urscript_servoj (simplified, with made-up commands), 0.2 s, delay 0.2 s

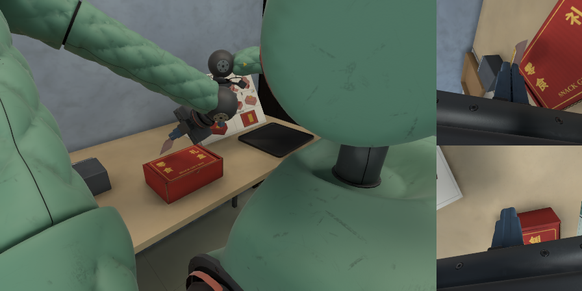R joints 127 61 -116 123 -73 86 -33, 623 -298 150, 2 0 -100, -100 -2 -2, 0. L joints 131 8 -112 126 75 -92 45, 599 -90 173, 76 28 -59, -55 -21 -81, 0. Torso joints 447. Base. Camera -11 227 485, 69 -56 -46, -63 -77 -2
right: servoj([2.2209, 1.0581, -2.0261, 2.1471, -1.2739, 1.4992, -0.5839])
right: rq_move(255)
left: servoj([2.2883, 0.1348, -1.9603, 2.2065, 1.3115, -1.5977, 0.7916])
left: rq_move(254)
set_torso([0.447])
set_base([0.000, 0.000, 0.0000])

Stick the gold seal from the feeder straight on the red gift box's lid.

right: servoj([2.2197, 1.0576, -2.0266, 2.1469, -1.2750, 1.4980, -0.5838])
left: servoj([2.2936, 0.0506, -2.0261, 2.3079, 0.9753, -1.5610, 0.8225])
left: rq_move(255)
set_base([0.000, 0.000, -0.0002])
